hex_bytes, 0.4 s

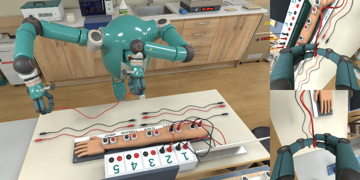R -414 585 511, 21 95 -23, 5 -24 -97, 4, tips 0 -13 130, 12 6 131, -12 10 132. L -5 570 604, -4 87 -49, -57 38 73, 4, tips 0 13 130, 12 -7 131, -12 -10 132. Base. Camera 780, -1 67 74, 100 1 0

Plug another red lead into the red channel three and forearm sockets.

C269BB8627CCAB290DFFF8008008008008008008008008007885BA88098AB5247DFFF8007F37E980080E7F98008137FF800800800
